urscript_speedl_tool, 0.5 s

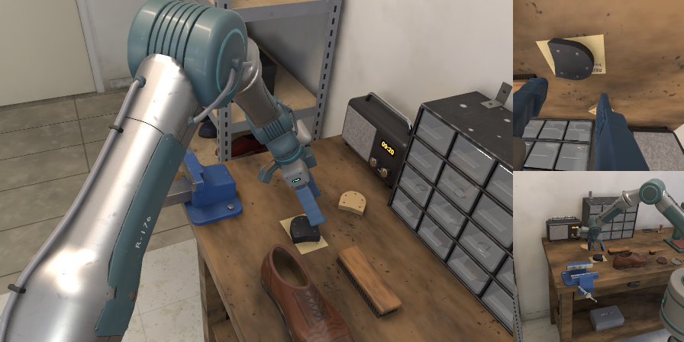R 161 662 725, 47 88 9, -6 -7 100, 76. Camera 731, 3 63 77, 100 -4 0

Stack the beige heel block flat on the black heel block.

speedl(in_tool([-0.129, 0.129, 0.043, 0.29, -0.26, 0.53]), a=5)
rq_move(43)
